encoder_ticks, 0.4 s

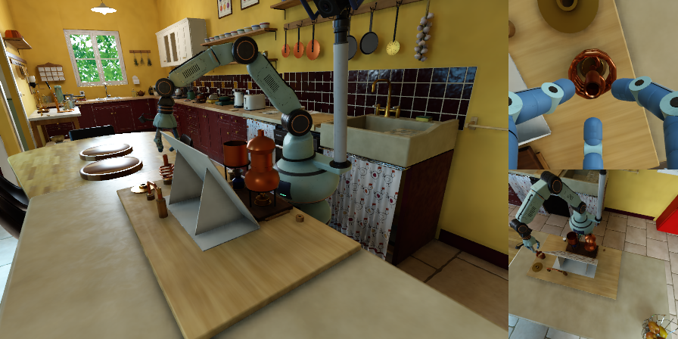R joints 23 26 86 4 53 114, 535 -226 183, 16 -5 -99, -75 -66 -9, 37, tips 0 -27 146, 23 13 147, -23 13 147. Torso joints 308. Base. Camera 815 935 477, -50 -79 -34, -84 55 -4
2315,2346,3031,2089,2649,3343,37,0,-27,146,23,13,147,-23,13,147,308,0,0,2048

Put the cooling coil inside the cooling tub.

2316,2351,3027,2088,2647,3344,38,0,-27,147,23,14,147,-24,13,147,308,0,0,2048
